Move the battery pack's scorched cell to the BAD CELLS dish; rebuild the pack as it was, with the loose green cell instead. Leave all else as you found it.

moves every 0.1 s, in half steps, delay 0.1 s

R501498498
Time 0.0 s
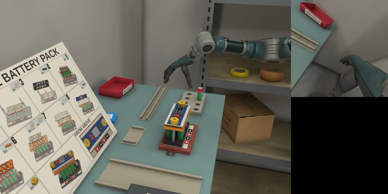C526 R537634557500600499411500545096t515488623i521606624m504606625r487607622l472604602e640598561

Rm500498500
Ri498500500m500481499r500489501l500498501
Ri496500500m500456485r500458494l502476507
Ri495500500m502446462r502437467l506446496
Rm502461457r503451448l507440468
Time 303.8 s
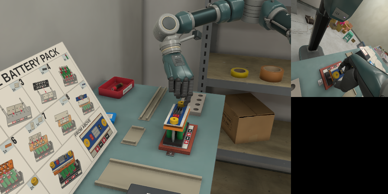C526 R528602454500600500516500401021t515522624i515572625m506544574r490541566l479539559e595541503

R501498497501606502500
R501498497500604500500
R502498496498600501500e573490509
R502498496499590503500
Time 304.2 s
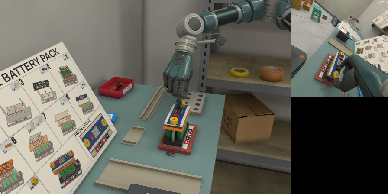C526 R528602454501600500454501411021t515522624i515572625m506544574r490541566l479539559e608541507

R501498494499574503500e540498502
R499498496500552500500e523514506
R499500498500528500500
hold
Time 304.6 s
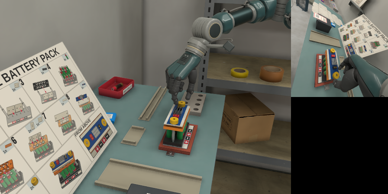C526 R528602454500600500419500441021t515522624i515572625m506544574r490541566l479539559e617540508

hold
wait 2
R502508496t500505500i500496500
R502516496i500495500
R502516496t500505500i500495500e501518504
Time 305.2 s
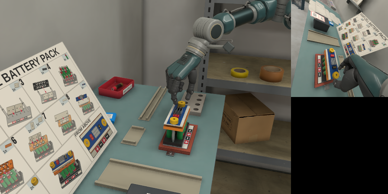C526 R528603454500600500418500442019t515523624i515571625m506544574r490541566l479539559e617541508

Rt500504500i500495500e503520505
R503502498t500504500i500495500
R502500496500502500500t500504500i500495500
R501500497500518500500t500504500
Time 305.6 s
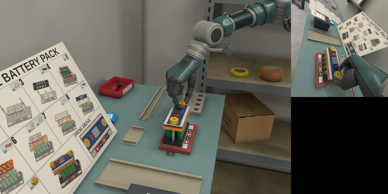C526 R528605454500600500418500442010t515529625i516565626m506544574r490541566l479539559e617544508

R501500497500536500500t500504499i500495499e506510501
R502500499502558499500t501511497i501490497m500500497r500500498l500501498e505518504
R502500499502572499500t502517494i502484494r500500497l501500497e496526505
R501500497501584502500t504516495i503483494m500500497l501501497
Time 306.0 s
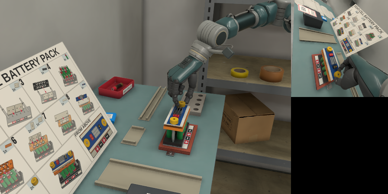C526 R528605454501600500405501468008t513531624i515562626m506544572r490541565l479539558e617546509

R499498498501588502500t506516495i503485495m500500497r500500497l501501497
R500496500501578502500t509516495m500500497r500500497
R500496500501560502500t511516495m500500497l500500498
R501498497501536502500t511516495m500500497r499500497l500500498
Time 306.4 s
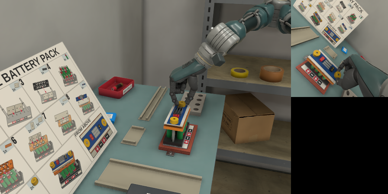C526 R528605454500600500402500522007t510531624i517561625m506544569r491541561l479540555e609545508

hold
Ri500486495m500500497r500501497l500501498
hold
Rt507517495m500500497r500501498
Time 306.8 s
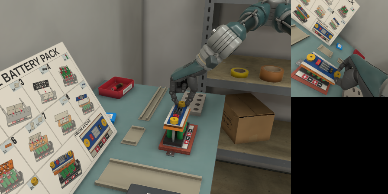C526 R528605454500600500405500532008t514530624i517561625m506544566r490541559l479540553e607544507

Rm500501498l500501499
hold
R501496497r500501499
hold
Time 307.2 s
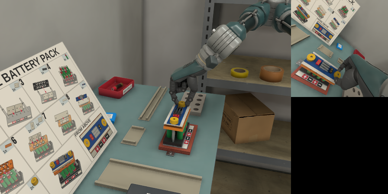C526 R528605454500600500405500532008t514530624i515561625m506545563r490542557l478542551e607544507

hold
hold
R501496497500518500500
R501496497500538500500
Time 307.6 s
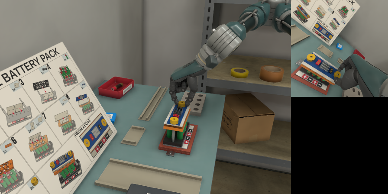C526 R528605454500600500405500532008t515530624i515561625m506545563r490542556l478542551e607544507

R499496496500562500500
R499496496500580500500e421472471
R499498496501590502500
R501498497501588502500
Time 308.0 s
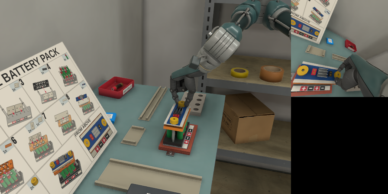C526 R528605454500600499429501570008t512530624i515561625m506545563r490542556l478542551e596541503

R503498498501574502500t511518494i502487495r499501499
R504496499502554499500t505513496i502489496e456492474
R506496498502530499500t506514495i502487495
Rt507515495i501486495
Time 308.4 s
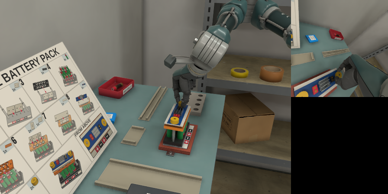C526 R527605453500600500468500595007t513532624i517561625m506545563r490543556l478542551e581538496

R504498499500504500500t509516495
Ri501487496
hold
R504498499501500497500t505508498i500494498
R504498499501496497500t500500499i500500499
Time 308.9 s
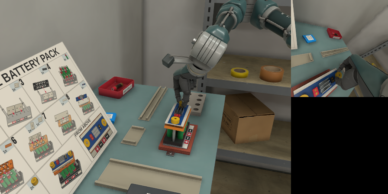C526 R528605453499600500470500595007t513531624i517560625m506545563r489543556l478542551e581538496

Rt500499500i500501500
R504496499500498500500t500499500i500502500
R503492498500486500500t500499500i500501500
R499486496500464500500t500498500i500501500
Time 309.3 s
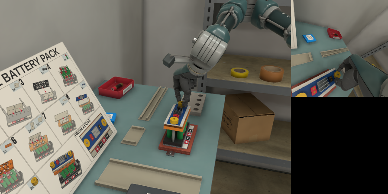C526 R528604454500600500468500595010t513529624i516564625m506545563r489543556l478542551e581538496

R499484496500434500500t501494500i499507500m500499504r500498504l500498502
R501490497500406500500m500499506r500499503l501497503e596512547
R503498498500390500500t502496500m500500506r500498507l501498505e615530551
R503500498500384500500m500500506
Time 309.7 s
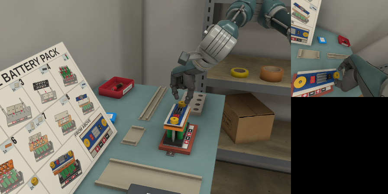C526 R528602454500600500433500574017t513524624i516569625m506544566r490542558l478540553e592539502

R501500497500388500500m500500505r500500504e613534533
R501500497500396500500m500500502r500500502l500500502
R499500496498404501500m500500502r500500502
R501500497497410499500l500500502
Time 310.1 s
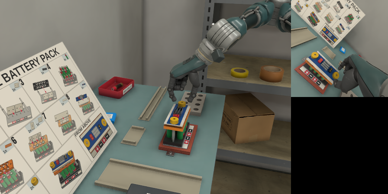C526 R528602454501600501400501507020t515523624i515571625m506544573r490541564l479539557e613545508

R500498500498412501500r500500502
R501498497498414501500l501500501
R501500497500414500500
R501500497500412500500e467528500
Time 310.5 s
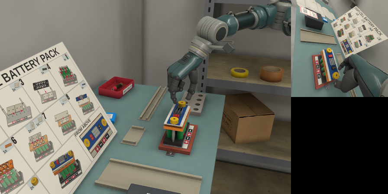C526 R528602454500600500419500442020t515523624i515571625m506544574r490541566l479539559e616549509

R501500497500406500500e451536499
R503500498499394498500
R502498496499384498500
R501498494500380500500
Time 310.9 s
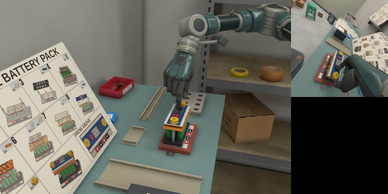C526 R528602454500600500474500403020t515523624i515571625m506544574r490541566l479539559e603555508

R501500497500380500500e397502468
R501498497500380500500e402488461
R502498499502380499500
R502498499502380499500e414490454
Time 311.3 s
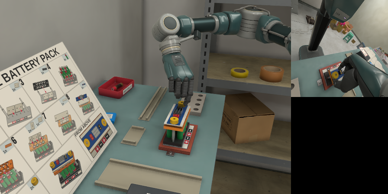C526 R528602454499600499545500411020t515523624i515571625m506544574r490541566l479539559e588554503

R502500499502380499500e424466450
R501498497503380501500e439428447
R501496497504380499500e450408442
R502496499504380499500e464422449
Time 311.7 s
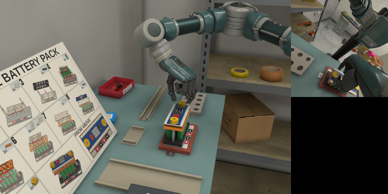C526 R528602453499600499596500473020t515523624i515571625m506544574r490541566l479539559e573547493

R503498501502390499500e479440461
R503498501499412498500e491458475
R502498499500440500500
R501500497500468500500
